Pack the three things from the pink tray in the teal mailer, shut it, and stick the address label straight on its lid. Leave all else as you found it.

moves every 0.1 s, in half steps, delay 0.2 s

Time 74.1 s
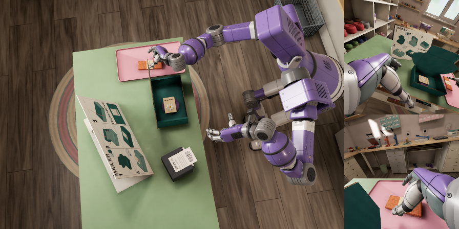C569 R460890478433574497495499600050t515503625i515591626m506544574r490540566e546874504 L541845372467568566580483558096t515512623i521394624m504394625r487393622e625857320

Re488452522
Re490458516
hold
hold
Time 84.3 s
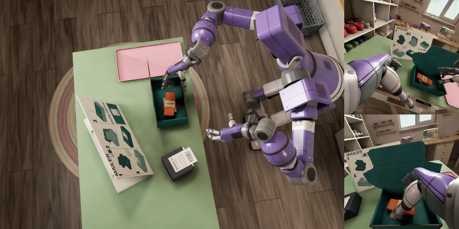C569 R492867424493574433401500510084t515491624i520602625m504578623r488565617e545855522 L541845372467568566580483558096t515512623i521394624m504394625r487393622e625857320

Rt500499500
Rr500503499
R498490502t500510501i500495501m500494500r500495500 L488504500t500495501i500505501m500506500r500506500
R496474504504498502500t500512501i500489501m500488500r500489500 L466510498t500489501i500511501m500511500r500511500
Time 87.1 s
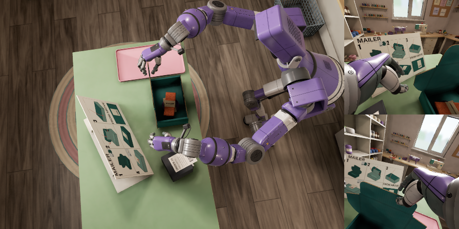C569 R466837429483591462404476485017t515530624i521563626m504562625r488562622e541832504 L476862365482581556597507521030t515476624i521431626m504430625r488430622e575860346

Rt500501500i500498500m500499500
Rt501508498i499494499m500497500
Rt501500500i500499500m501500500
Rt500500501i500498500m500498500r500496500
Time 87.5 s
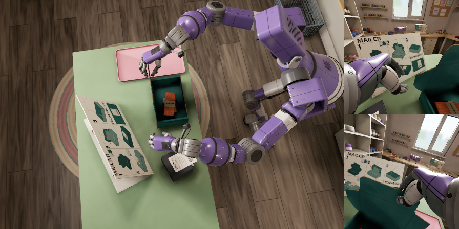C569 R466840429483591462404476485013t515532624i521560625m504561625r488561622e540834505 L476862365482581556597507521030t515476624i521431626m504430625r488430622e575860346

Rt499500502i500497501m500496501r500494500
Rm500496500r500494499
Rt500505500i500495500m500495500r500494499
Rt500506500i500495500m500494500r500495500
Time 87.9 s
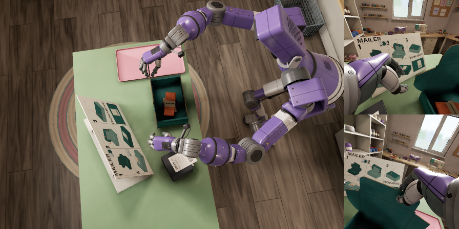C569 R466840429483591462404476485007t515535625i521556626m504557626r488557622e540834505 L476862365482581556597507521030t515476624i521431626m504430625r488430622e575860346

Rt500506500i500498500
Rt501511496i499493497m500499498r500496500
R502502500500500508500t502521491i499487494m500497497r500496498
R504502502498500516500t503529485i499483491m500494495r501495497
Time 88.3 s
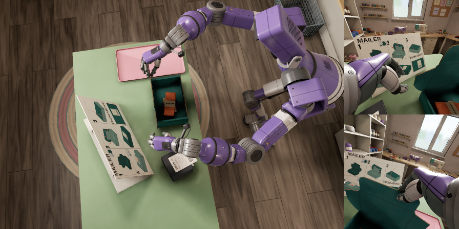C569 R466839429483591462404476485000t515538626i521554626m504552626r488552622e541833505 L476862365482581556597507521030t515476624i521431626m504430625r488430622e575860346

R508502502496500524500t503528486i499483492r501495497
R512502504494500530500i499481492m501493497e508522544
R518504502494500532500t504526488i502480492r501497499
R520506502494500534500i501479491
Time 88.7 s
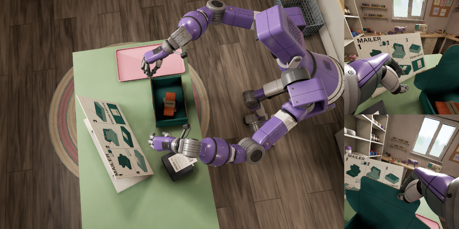C569 R466840429474588461407466485000t515541624i517554625m503552624r488550621e541836509 L476862365482581556597507521030t515476624i521431626m504430625r488430622e575860346

R524510502494500536500
R526514504494500536500
R526520506494500536500
R526526506494500536500
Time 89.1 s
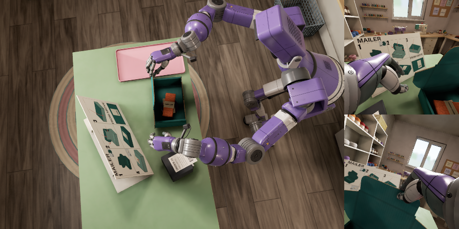C569 R470840430453577458419443487000t516541624i520554626m504552625r488550621e543843518 L476862365482581556597507521030t515476624i521431626m504430625r488430622e575860346

R524534506496500534500e516560520
R520538504496502534500t501526488i499478490m500494497r500498499e518562518
R516544504494502534500e520570512
R510548506494502534500
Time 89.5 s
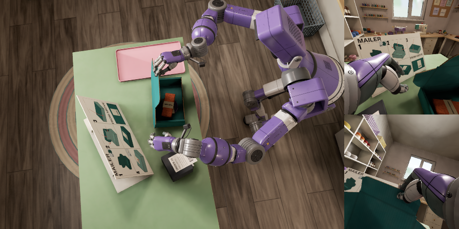C569 R476842430434560454437423489000t516541624i520555626m504552625r488550621e546854524 L477862365482581556597507521030t515476624i521431626m504430625r488430622e575860346

R506548504494502534500t500524489r500496498
R504548504496502534500
R500548504496502532500
R496546504494502532500e526564486
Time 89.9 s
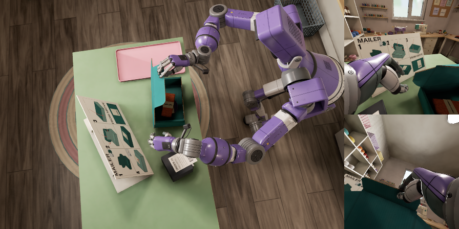C569 R480848431420535452463407494000t516542624i523554626m504553625r487552622e552873525 L476862365482581556597507521030t515476624i521431626m504430625r488430622e575860346

R494544504494500534500i497481491r502493497
R492546502494500534500
R488546500494502530500
R486542500496502526500
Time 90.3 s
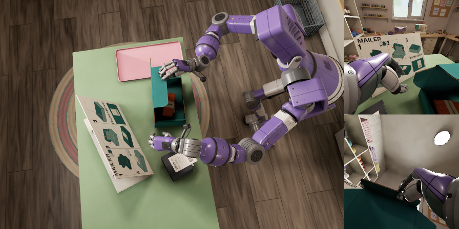C569 R481854431414512451488401498000t515540624i521552626m504553625r487553622e557885522 L476862365482581556597507521030t515476624i521431626m504430625r488430622e575860346

R488534500496500518500t502527487i499483492r501492496
R490528500498500510500
R490522500
R492516500t503528487i498485493
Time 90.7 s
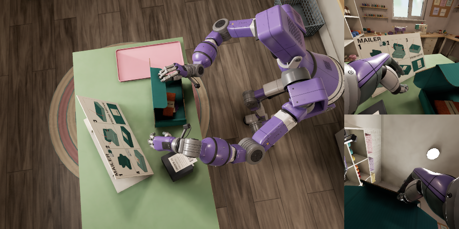C569 R480859431413493451507400501000t514539625i521551625m504554625r488555623e558888518 L476862365482581556597507521030t515476624i521431626m504430625r488430622e575860346

R494506502500500488500
R496496502502500480500
R498482502504500472500
R500472502504500468500
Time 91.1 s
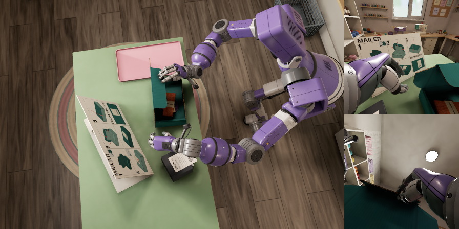C569 R479858431413495452506400501000t515539625i525550625m504554625r488555622e558888519 L476862365482581556597507521030t515476624i521431626m504430625r488430622e575860346

R500466500504500468500
R496466500504500472500
R496472500504500480500i494485493m501495498
R498482500502500486500
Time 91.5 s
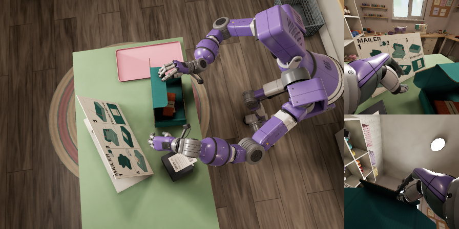C569 R480853431413512452487401498000t515539625i526550625m504552625r488553622e557886521 L476862365482581556597507521030t515476624i521431626m504430625r488430622e575860346

Rt502528487i495483492
hold
hold
Rt502514495i499491497m500497499r500497499
